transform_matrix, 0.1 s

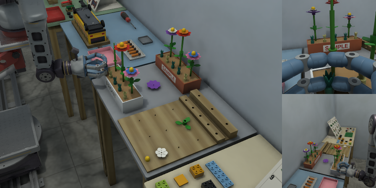R 576 -431 88, 97 -26 1, -26 -97 -1, 0, tips 18 -8 130, 18 5 130, -18 11 130, -18 -11 130. Base. Camera 286 -1369 734, 33 69 -64, 90 -43 0
matrix: -0.008 -0.261 0.965 0.576 -0.003 -0.965 -0.261 -0.431 1.000 -0.005 0.007 0.088; gripper: 0.000; thumb: 0.018 -0.008 0.130; index: 0.018 0.005 0.130; middle: -0.018 0.011 0.130; ring: -0.018 -0.011 0.130
base: 0.000 0.000 0.000

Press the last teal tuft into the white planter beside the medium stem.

matrix: -0.005 -0.261 0.965 0.576 -0.004 -0.965 -0.261 -0.431 1.000 -0.005 0.004 0.082; thumb: 0.018 -0.007 0.129; index: 0.018 0.003 0.129; middle: -0.018 0.008 0.130; ring: -0.018 -0.009 0.130
